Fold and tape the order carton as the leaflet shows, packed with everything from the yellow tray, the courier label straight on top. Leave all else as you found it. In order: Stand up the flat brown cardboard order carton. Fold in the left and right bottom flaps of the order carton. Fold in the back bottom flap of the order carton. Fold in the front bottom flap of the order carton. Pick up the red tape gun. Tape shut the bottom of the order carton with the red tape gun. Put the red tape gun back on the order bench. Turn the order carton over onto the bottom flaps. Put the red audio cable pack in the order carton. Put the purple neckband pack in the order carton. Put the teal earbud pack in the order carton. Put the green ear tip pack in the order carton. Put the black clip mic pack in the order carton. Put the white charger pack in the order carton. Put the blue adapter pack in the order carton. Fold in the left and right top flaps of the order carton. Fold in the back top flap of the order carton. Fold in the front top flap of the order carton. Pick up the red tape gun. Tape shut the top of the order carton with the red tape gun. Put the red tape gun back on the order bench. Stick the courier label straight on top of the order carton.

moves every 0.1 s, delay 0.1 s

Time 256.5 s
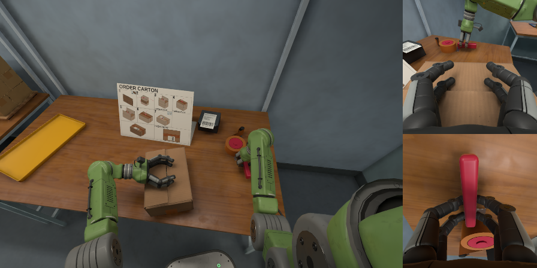C550 R551688364497598519400498494015t518485646i518516646m482516646r482485646e546638276 L465662338594531518519500402060t518538646i518462647m482462647r482538646e436623258

R475467504491511512500
R475465503491512513500
R473465504491512513500
R470468505491512513500t500526486m500460475e499481520 Lm500504500
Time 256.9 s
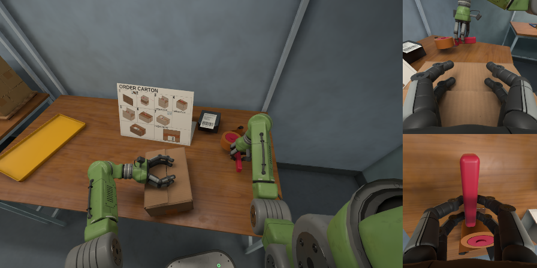C550 R541675365483598508402482512015t518485646i518516646m482516646r482485646e546632284 L465662338594530518519500402060t518538646i518462647m482463647r482539646e436623259

R466471506490512512500e498483522
R463474506489511512500e496481522 Lm500503500r500493500e500506499
R463476507489511512500e496478519 Le501508499
R465476507490511512500 Lr500492500
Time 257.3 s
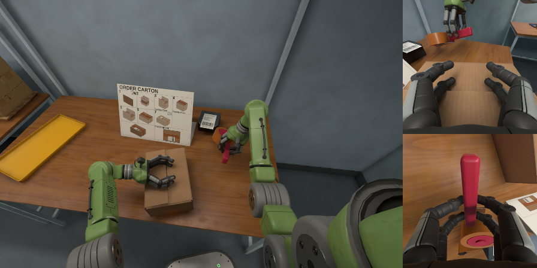C550 R525665367467594496410470532015t518485645i518516646m482516646r482485646e545624294 L465663338594530518519500402060t518538646i518462647m482463647r482539646e436624258

R466475507490511512500
R467475506490511512500
R469473508490512512500 Lm500503499
R471472509490512511500
